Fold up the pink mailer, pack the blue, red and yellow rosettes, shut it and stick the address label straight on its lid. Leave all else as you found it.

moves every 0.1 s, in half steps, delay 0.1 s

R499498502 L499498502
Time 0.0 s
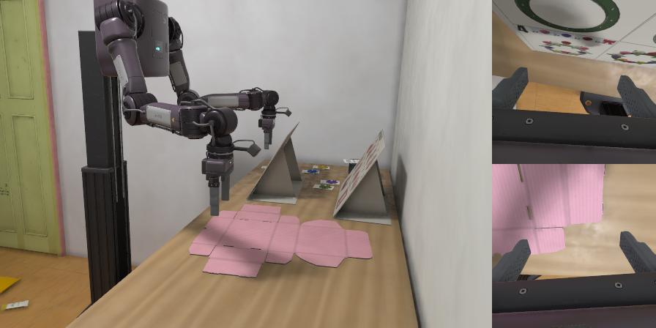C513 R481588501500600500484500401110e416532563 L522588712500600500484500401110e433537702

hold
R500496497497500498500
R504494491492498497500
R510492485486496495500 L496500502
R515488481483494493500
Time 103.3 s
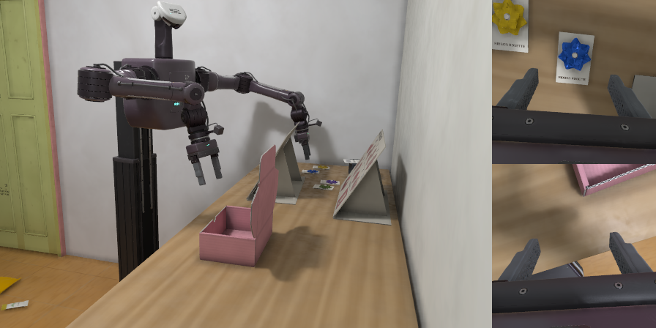C513 R469592574527595485450500413085e388514548 L576608751525597494479499402085e491519780

hold
hold
hold
L500500497
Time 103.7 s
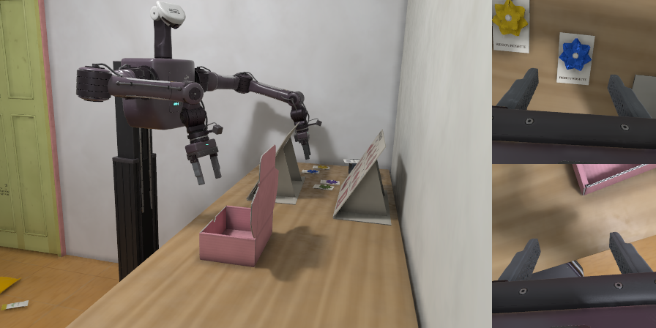C513 R469591574527595484450500413085e388514548 L575608752525597494479500402085e491519781

L499498494
L498498496
hold
hold
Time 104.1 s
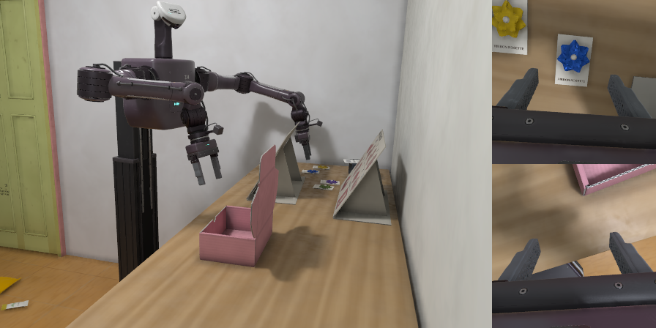C513 R469592574527595485450500413085e388514548 L576608751525597494479500402085e491519780

L498502499
L511526495
L522550493
L522558493
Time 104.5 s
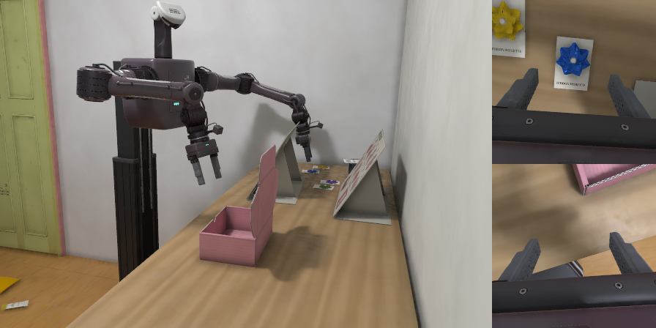C513 R469592574527595485450500413085e388514548 L578612750525597494479500402085e493520779

L513550495
L505540496
L500532500
L500518500
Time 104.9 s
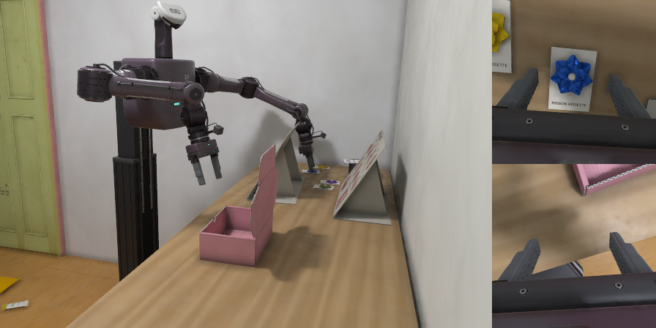C513 R469592574527595485450500413085e388514548 L581623749525597494479500402085e498525773

hold
hold
hold
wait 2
L494496501
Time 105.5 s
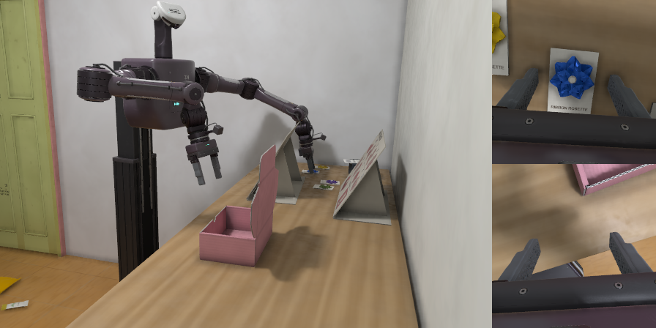C513 R469592574527595485450500413085e388514548 L581625749525597495479500402085e498526772

L494494501
hold
hold
hold
L498504499500498500470
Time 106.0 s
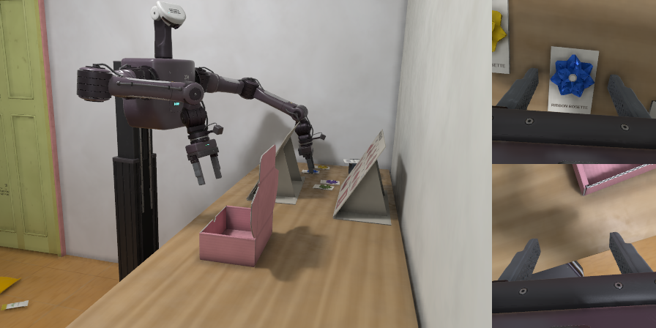C513 R469592574527595485450500413085e388514548 L581624750525597494479500402085e498525773

L498508499
L497506500500500500500
hold
hold
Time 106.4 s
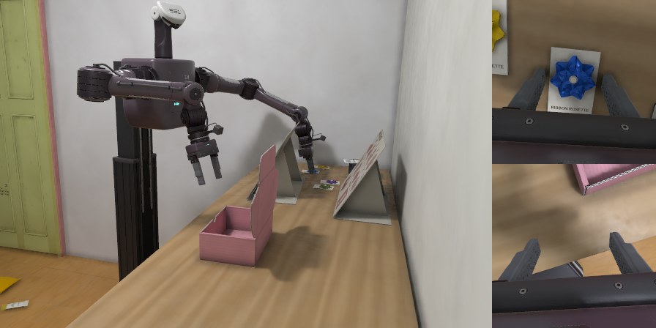C513 R469592574527595485450500413085e388514548 L581626750525597495480500402061e498526772

L497500498
hold
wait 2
L497496498
L497482498
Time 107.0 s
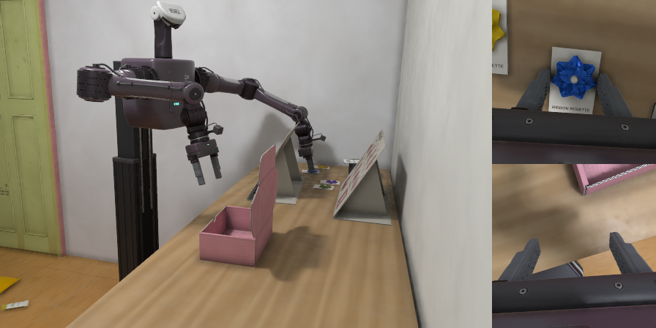C513 R469592574527595485450500413085e388514548 L581626750525597495480500402057e498526772

L497462500
L496434502
L494412501
L493400500
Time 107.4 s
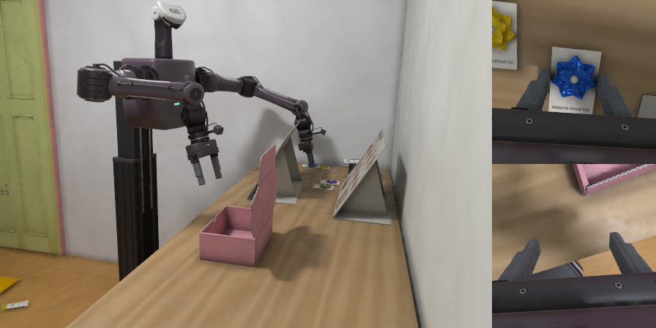C513 R469592574527595485450500413085e388514548 L580616750525597495480500402057e496523775

L492404501500502500500e491472513
L494440501e497478505
L496480499
hold
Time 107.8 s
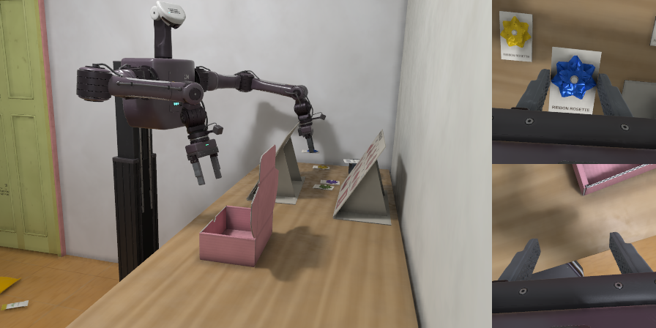C513 R469592574527595485450500413085e388514548 L579600750525597494479500402057e493518778

hold
hold
hold
L454490510501492498500
L407484521500484497500
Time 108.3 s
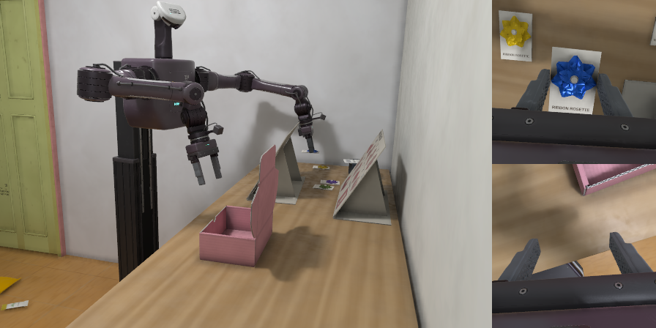C513 R469592574527595485450500413085e388514548 L579600750525597494479500402057e493518778

L388480527500480497500
L390480526500480497500
L392484522500482497500
L395486522500482497500
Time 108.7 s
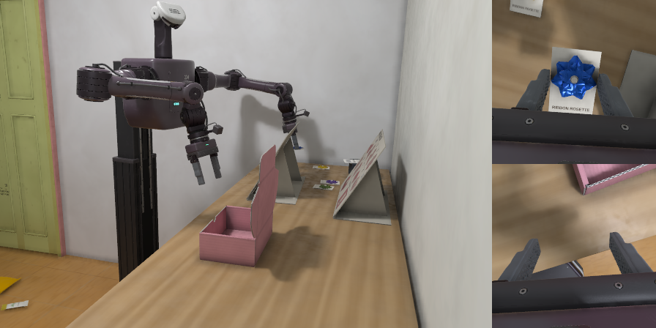C513 R469591574527595484450500413085e388514548 L555596756529596499494500400057e470516794

L394484523498482499500e407498533
L392482525498482499500e401502526
L392484525501480498500e403500517
Re504496501 L399486522501482498500e405484510
